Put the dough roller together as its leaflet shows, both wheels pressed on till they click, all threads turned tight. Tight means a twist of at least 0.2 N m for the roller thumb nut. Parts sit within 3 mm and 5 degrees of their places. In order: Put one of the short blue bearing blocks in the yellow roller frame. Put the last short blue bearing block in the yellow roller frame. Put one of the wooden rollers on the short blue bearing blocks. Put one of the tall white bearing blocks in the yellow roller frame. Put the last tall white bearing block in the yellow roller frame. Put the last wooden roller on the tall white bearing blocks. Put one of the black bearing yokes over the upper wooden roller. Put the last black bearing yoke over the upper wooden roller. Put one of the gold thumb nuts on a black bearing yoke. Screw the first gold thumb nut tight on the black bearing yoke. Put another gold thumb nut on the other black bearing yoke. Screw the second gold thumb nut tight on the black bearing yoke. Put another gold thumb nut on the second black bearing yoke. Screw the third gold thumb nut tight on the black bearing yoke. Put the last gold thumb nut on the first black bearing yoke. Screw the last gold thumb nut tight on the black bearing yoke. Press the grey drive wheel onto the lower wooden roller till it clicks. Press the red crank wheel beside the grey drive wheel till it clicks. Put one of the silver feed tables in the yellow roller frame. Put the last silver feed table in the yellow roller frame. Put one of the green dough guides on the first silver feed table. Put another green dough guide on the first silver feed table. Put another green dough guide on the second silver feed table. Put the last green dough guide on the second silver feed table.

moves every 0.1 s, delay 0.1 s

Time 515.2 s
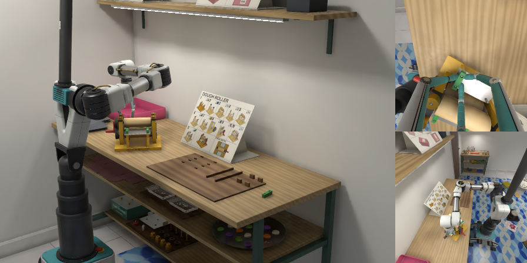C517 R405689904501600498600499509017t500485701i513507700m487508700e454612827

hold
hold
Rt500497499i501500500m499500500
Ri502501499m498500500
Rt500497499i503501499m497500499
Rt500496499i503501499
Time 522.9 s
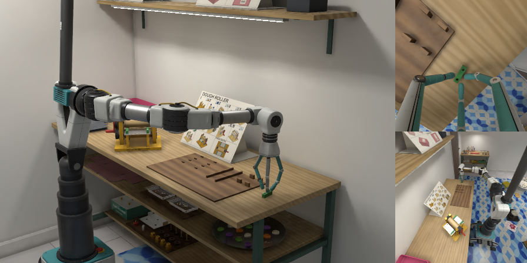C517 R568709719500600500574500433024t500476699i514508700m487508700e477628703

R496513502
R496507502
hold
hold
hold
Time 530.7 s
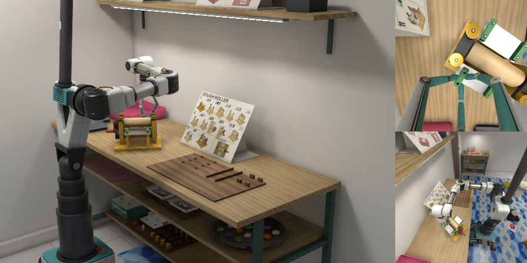C517 R430684906500600501401500490018t500486700i513508699m486508700e463618820

hold
R498500500
hold
hold
hold
R499500500
R499501500
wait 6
R499500499
R499501499
hold
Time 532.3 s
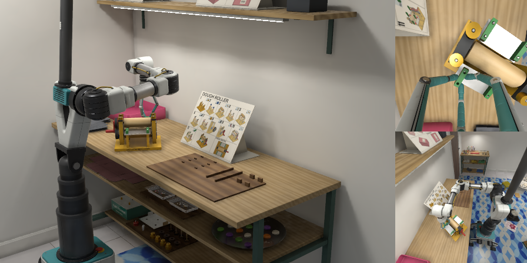C517 R430684906500600501401500490018t500486700i513508699m486508700e463618820

R499502500
R499502500
R499503500
R499503500
R498503500
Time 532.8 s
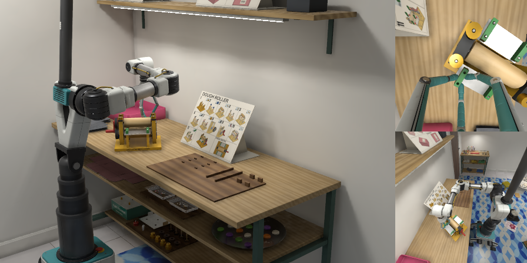C517 R430685906500600501401500490018t500486700i513508699m486508700e463619819

R498503500
hold
hold
hold
hold
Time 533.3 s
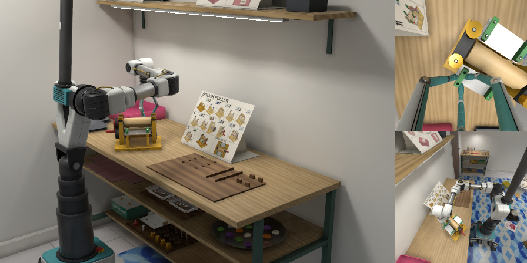C517 R430686906500600501401500490018t500486700i513508699m486508700e463620819

hold
R499504500
R499508500e500502500
R499510500
R499510500
hold
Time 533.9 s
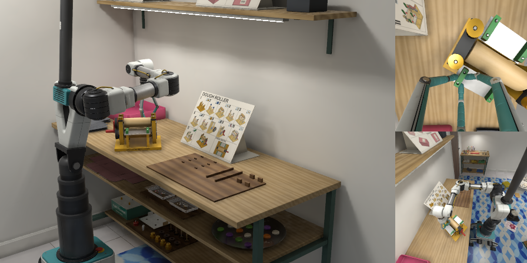C517 R430688906500600501401500490018t500486700i513508699m486508700e463620819

R499504500
hold
hold
hold
Rt500497499i500499501m501500500
hold
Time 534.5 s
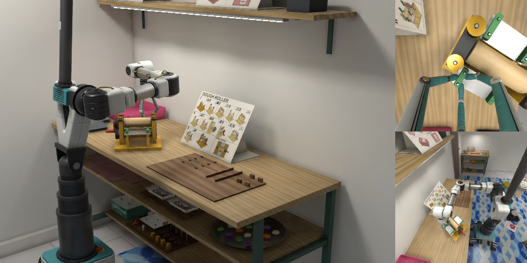C517 R430690906500600501401500490018t500486700i513508699m486508700e464621819

Rt500497499
Rt500496499i500498500m501498499
Rt500494500i500497499m501497499
Rt500493501i500496499m501496499
hold
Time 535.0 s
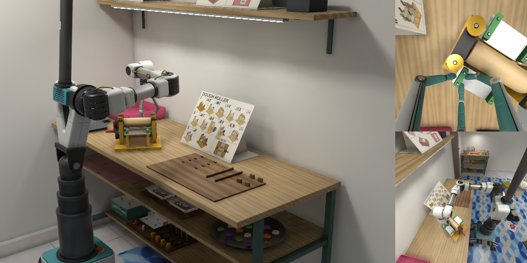C517 R429690906500600501401500490023t500478699i513508700m487508699e464621819

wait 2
R498500500
R497500499
R496499499
R497497499
R497490500
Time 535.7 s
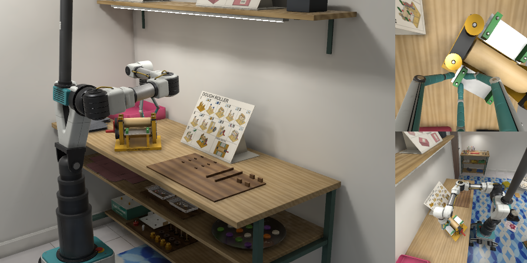C517 R429690906500600501401500490023t500475700i513506699m487506699e463621819

R495482499i500503500m500503500
R485468495i500505500m500504501
R473456490i500504500m499503501
R460445485i501500500m499500500e491468503
R452438482i500498500e488462503
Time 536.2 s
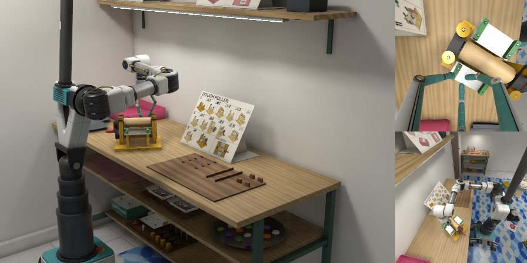C517 R424679904500600501401500490026t500475700i513510699m487509700e463617820

R449436481t500501500m500499500
R451440481
R459451485
R470464489
R481479493
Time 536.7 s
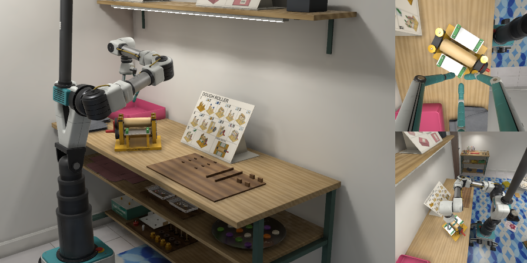C517 R407657897500600502401500490024t500476700i513508699m486508700e457602821

hold
hold
hold
hold
Rt500502500i506503500m494503500
Rt500496500i511506500m489506500
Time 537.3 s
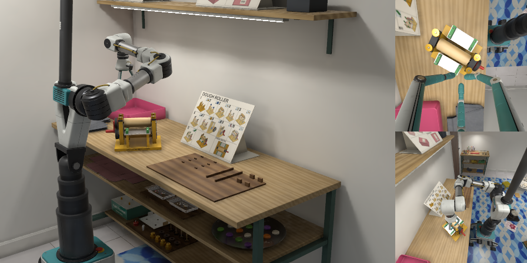C517 R403653896500600501401500490024t500476700i513508699m486508700e455599822

Rt500490500i515508500m485508500
Rt500485500i516509500m485509500
Rt500483500i515509500m485509500
Rt500483500i515509500m485509500
Rt500483500i515509500m484509500
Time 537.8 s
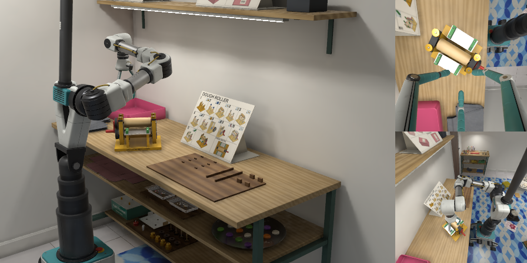C517 R403653896500600501401500490070t500458700i535520700m465520700e455599822

Ri511506500
Rt500494500
hold
hold
hold
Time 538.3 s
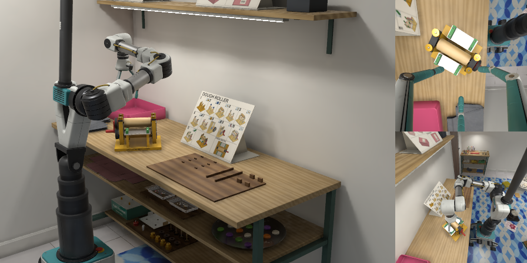C517 R403653896500600501401500490099t500444700i548528700m452528700e455599822

hold
hold
hold
hold
hold
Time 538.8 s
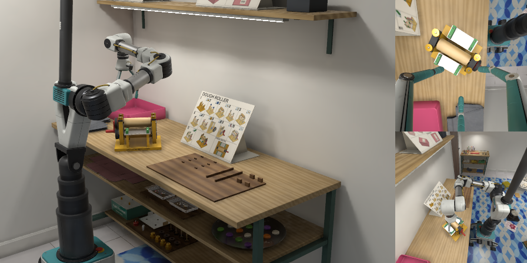C517 R403653896500600501401500490099t500444700i548528700m451528700e455599822

done
